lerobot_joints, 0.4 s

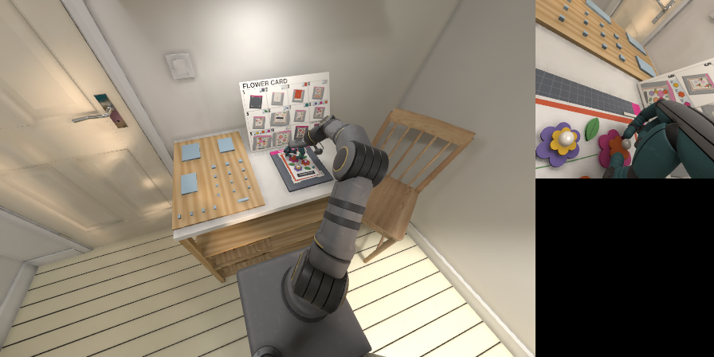R joints 46 42 22 76 28 61 -94, 540 -156 20, 3 3 -100, 63 77 4, 13, tips 14 21 90, 14 55 91, 6 36 56. Torso joints 430. Base. Head -18 50. Camera 13 134 578, 61 -20 -77, -31 -95 0
{"j1.pos": 45.6, "j2.pos": 42.2, "j3.pos": 21.9, "j4.pos": 75.6, "j5.pos": 28.3, "j6.pos": 60.6, "j7.pos": -93.9, "grip.pos": 16, "thumb_x.pos": 14.5, "thumb_y.pos": 20.6, "thumb_z.pos": 89.9, "index_x.pos": 14.4, "index_y.pos": 55.4, "index_z.pos": 91.5, "middle_x.pos": 5.5, "middle_y.pos": 36.3, "middle_z.pos": 56.2, "t1.pos": 430.4, "forward.pos": 0.0, "left.pos": 0.0, "turn_left.pos": 0.0, "pan.pos": -17.9, "tilt.pos": 50.0}

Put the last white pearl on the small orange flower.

{"j1.pos": 45.6, "j2.pos": 41.4, "j3.pos": 21.9, "j4.pos": 75.2, "j5.pos": 28.2, "j6.pos": 61.5, "j7.pos": -93.2, "grip.pos": 21, "thumb_x.pos": 13.8, "thumb_y.pos": 17.5, "thumb_z.pos": 90.8, "index_x.pos": 14.2, "index_y.pos": 56.1, "index_z.pos": 91.4, "middle_x.pos": 5.5, "middle_y.pos": 37.0, "middle_z.pos": 61.8, "t1.pos": 430.4, "forward.pos": 0.0, "left.pos": 0.0, "turn_left.pos": 0.0, "pan.pos": -17.8, "tilt.pos": 50.0}
